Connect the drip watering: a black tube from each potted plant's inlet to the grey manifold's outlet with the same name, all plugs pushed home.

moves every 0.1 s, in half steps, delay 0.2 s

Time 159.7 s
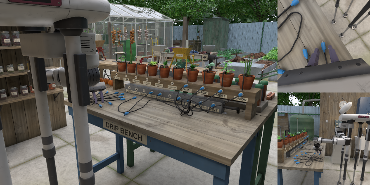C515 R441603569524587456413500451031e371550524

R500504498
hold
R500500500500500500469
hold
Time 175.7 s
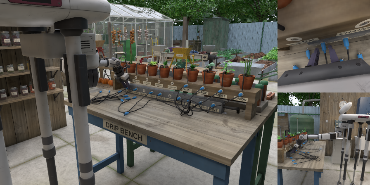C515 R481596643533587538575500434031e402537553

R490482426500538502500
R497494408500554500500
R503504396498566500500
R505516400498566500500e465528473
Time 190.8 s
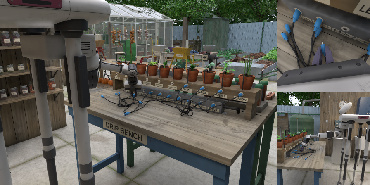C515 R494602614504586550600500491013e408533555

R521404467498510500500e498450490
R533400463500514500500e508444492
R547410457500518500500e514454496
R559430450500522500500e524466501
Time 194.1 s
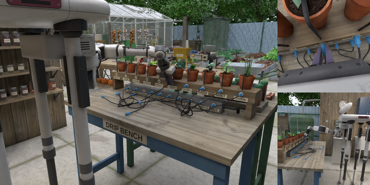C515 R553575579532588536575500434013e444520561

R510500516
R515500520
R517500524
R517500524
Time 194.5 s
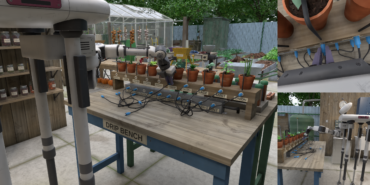C515 R553575579532588536575500434013e444521561

hold
R515500522506498496500
hold
R515500520
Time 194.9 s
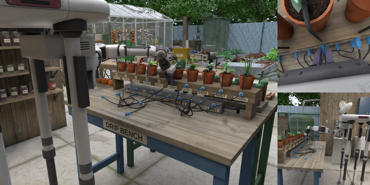C515 R554575580531589535575500434013e445521561

R506500510
R498502500
R496502498
hold
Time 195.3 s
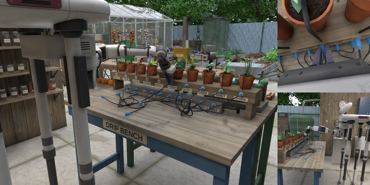C515 R554575580532588536575500434013e445521561

hold
R496500500498498500519
hold
R496500498500500502500
hold
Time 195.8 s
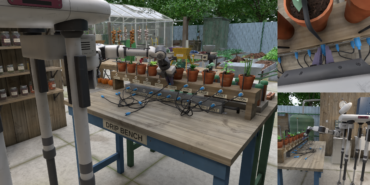C515 R554575580533587537575500434013e444521561

hold
hold
hold
hold
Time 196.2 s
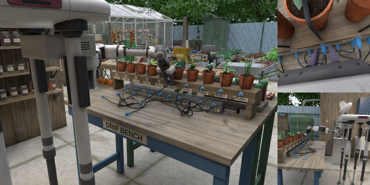C515 R553575580532587537575500434032e444521561

R496494496500500500487
R490486490e490486496
R476476487e476480495
R462472489498500500500e462480493
R438478508496500502500e442488492
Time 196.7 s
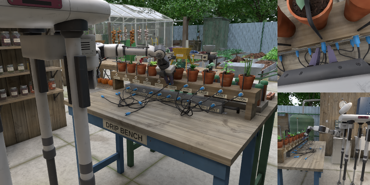C515 R552573579532587537575500434019e443520561

R417490529496500504500e424498490
R399500551496500504500e412508487
R392506567494500506500e409514483
R390510577492500506500e417518480
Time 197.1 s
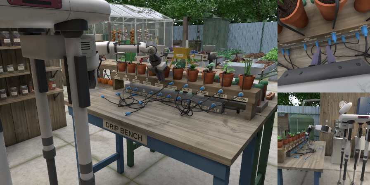C515 R537569582531588535575500434019e431517559

R392508583492500506500e429518480
R392508583494500506500e437518480
R394512581494500506500e447520482
R400530575494500506500e453528483
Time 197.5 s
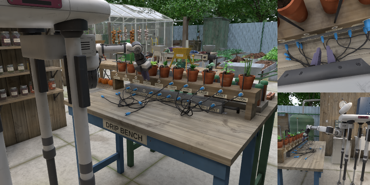C515 R516571597528591531575500434019e413521555

R410552567494500506500e464532487
R424572554e474538493
R439578544498500502500e476542493
R459566529498500502500
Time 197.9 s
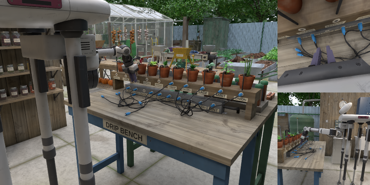C515 R493579615524593527575500434019e403526552

R476544517
R490520506
hold
R500500500
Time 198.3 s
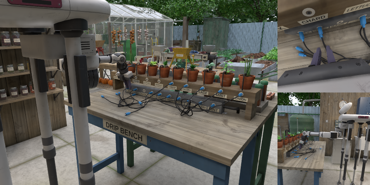C515 R485591620523594526575500433019e399534551

hold
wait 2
R494508494500496500500
R488518490500492500500
R484528486500490500500
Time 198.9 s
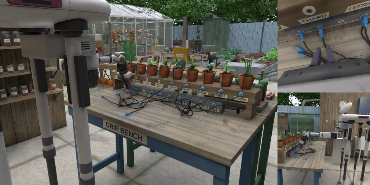C515 R485592620523594526575500434019e399535551

R484534486500490500500
R494538494e496514498
R506540500500498500500e508514506
R512538504e514514510
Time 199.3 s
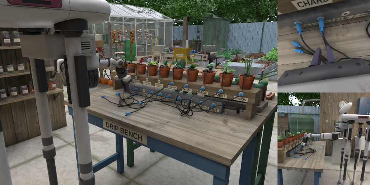C515 R482598617521594527579500439019e396537549

R512532502
R508524502
R504518500
R502510500
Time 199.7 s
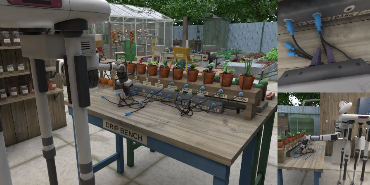C515 R484606618521594527580500439019e398540550

hold
R502502500500500500497
hold
hold
R502502500500500500496
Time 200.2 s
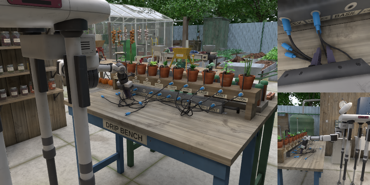C515 R484607618521594527580500439018e398541550

R500502502500500500497
hold
R500502502500498500497
hold
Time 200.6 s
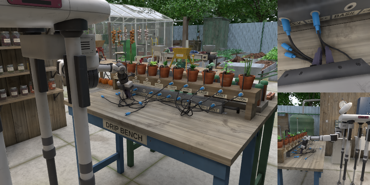C515 R484607618521594527579500439013e398541550

R500502500500500500497
hold
hold
hold
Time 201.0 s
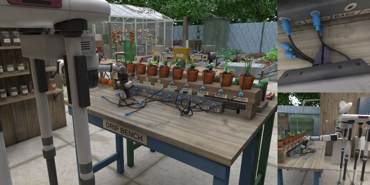C515 R485607618521594527580500440004e399541551

R494498496
R486496488500502500500
R475496477500504500500
R465498467500506500500
R461500463500508500500e459494471
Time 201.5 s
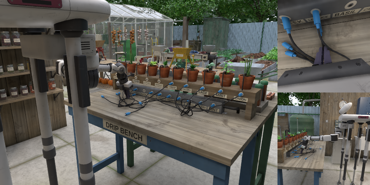C515 R483607617521594527579500439004e397541550

R461500465500508500500e459492469
R469500471500508502500
R477500479
R488500488498502500500
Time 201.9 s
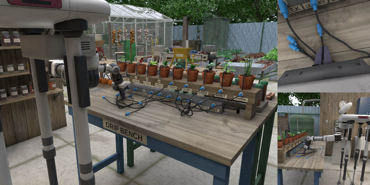C515 R475607610522594527576500435004e388540543

hold
hold
hold
hold
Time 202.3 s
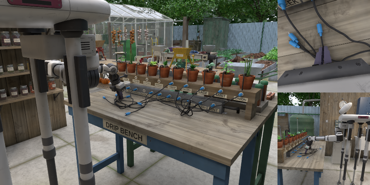C515 R472606607523594526575500434004e385540541

R500500500500500500516
hold
hold
hold
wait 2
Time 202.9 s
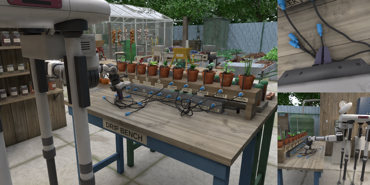C515 R472607607523594525575500433009e385540541

hold
hold
hold
R500492500500500500511
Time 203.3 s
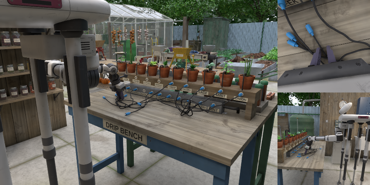C515 R472607607523594525575500434020e385540541

R498480502500498500500
R496458508502490500500
R492442516504478498500e502466500
R485438528506460496500e500464498
